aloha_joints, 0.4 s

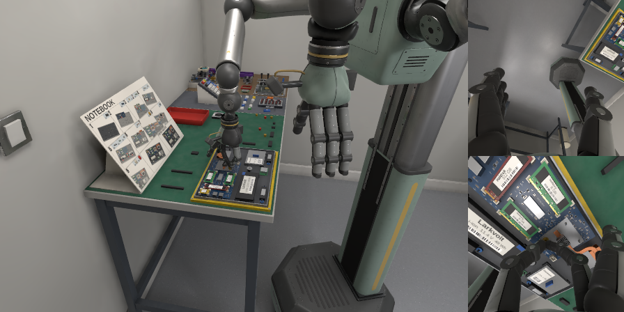R joints 88 14 -126 93 -54 -3 -136, 481 -79 50, 0 0 -100, 55 -83 0, 0, tips 0 -8 145, 23 92 138, 0 5 145, -23 91 138. L joints 150 66 -138 128 -84 22 -126, 397 362 360, 0 0 -100, 1 -100 0, 126, tips 0 76 145, 23 -74 147, 0 -74 147, -23 -74 147. Torso joints 893. Base. Camera 615 799 620, -14 -84 -52, -99 17 0
[2.617, 1.144, -2.417, 2.238, -1.458, 0.375, -2.192, 1.00, 0.000, 0.076, 0.145, 0.023, -0.074, 0.147, 0.000, -0.074, 0.147, -0.023, -0.074, 0.147, 1.543, 0.252, -2.193, 1.617, -0.944, -0.054, -2.369, 0.00, 0.000, -0.008, 0.145, 0.023, 0.092, 0.138, 0.000, 0.005, 0.145, -0.023, 0.091, 0.138, 0.893, 0.000, 0.000, 0.000]

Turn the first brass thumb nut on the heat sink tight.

[2.621, 1.136, -2.413, 2.227, -1.464, 0.389, -2.198, 1.00, 0.000, 0.076, 0.145, 0.023, -0.074, 0.147, 0.000, -0.074, 0.147, -0.023, -0.074, 0.147, 1.436, 0.306, -2.036, 1.580, -1.066, -0.127, -1.734, 0.00, 0.000, -0.005, 0.144, 0.023, 0.092, 0.138, 0.000, 0.002, 0.145, -0.023, 0.091, 0.138, 0.887, 0.000, 0.000, 0.000]
